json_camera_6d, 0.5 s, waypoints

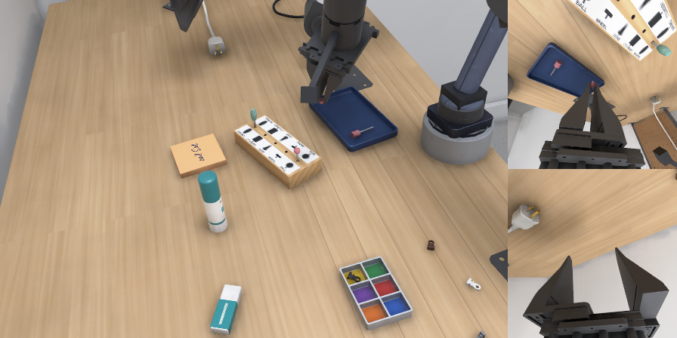R -116 -275 950, -49 70 53, -9 56 -82, 75. L 109 -115 821, 6 48 87, -86 -43 29, 8. Camera 540, -11 -74 -66
{"right": {"position": [-0.116, -0.275, 0.950], "rotation": [0.869, 0.447, 0.212, -0.088, 0.561, -0.823], "gripper": 0.075}, "left": {"position": [0.109, -0.115, 0.821], "rotation": [-0.514, 0.765, -0.388, -0.855, -0.426, 0.294], "gripper": 0.008}}

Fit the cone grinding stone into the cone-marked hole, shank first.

{"right": {"position": [-0.116, -0.275, 0.950], "rotation": [0.869, 0.447, 0.212, -0.088, 0.562, -0.823], "gripper": 0.075}, "left": {"position": [0.063, -0.101, 0.782], "rotation": [-0.749, 0.236, -0.619, -0.604, -0.628, 0.491], "gripper": 0.000}}
